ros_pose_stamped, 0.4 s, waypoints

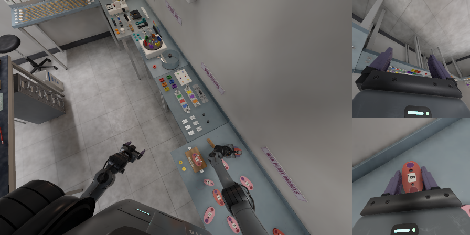R 448 -386 18, 28 -74 -61, -93 -36 0, 52. L 230 291 183, 44 5 -90, 19 97 15, 94. Base. Camera 213 18 984, 34 11 -93, 32 -95 0
right_pose: {position: {x: 0.4485, y: -0.3861, z: 0.0184}, orientation: {x: 0.740, y: -0.509, z: 0.362, w: 0.249}}
right_gripper: {position: 0.0517}
left_pose: {position: {x: 0.2300, y: 0.2911, z: 0.1831}, orientation: {x: 0.108, y: 0.968, z: 0.050, w: 0.221}}
left_gripper: {position: 0.0940}
base: {forward: 0.0000, left: 0.0000, turn_left: 0.000}

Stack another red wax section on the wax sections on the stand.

right_pose: {position: {x: 0.4491, y: -0.3849, z: 0.0284}, orientation: {x: 0.741, y: -0.507, z: 0.363, w: 0.248}}
right_gripper: {position: 0.0421}
left_pose: {position: {x: 0.2303, y: 0.2912, z: 0.1834}, orientation: {x: 0.108, y: 0.968, z: 0.051, w: 0.221}}
base: {forward: 0.0001, left: 0.0000, turn_left: 0.000}
